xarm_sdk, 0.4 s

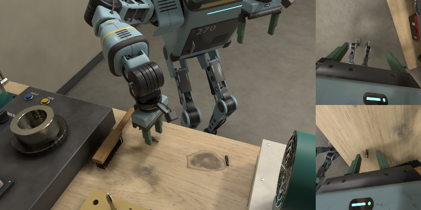R 562 -471 912, 0 0 -100, 58 -81 0, 44. L 430 -45 1071, 0 0 -100, 0 -100 0, 110. Camera 1078 -606 1504, -71 22 -66, 36 93 -8
right.set_servo_cartesian([562.4, -470.9, 911.7, -179.9, -0.2, 35.6])
right.set_gripper_position(341)
left.set_servo_cartesian([429.9, -45.3, 1070.9, 180.0, 0.0, 0.0])
left.set_gripper_position(850)

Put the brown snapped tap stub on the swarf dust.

right.set_servo_cartesian([559.3, -468.7, 903.0, -179.9, -0.2, 35.0])
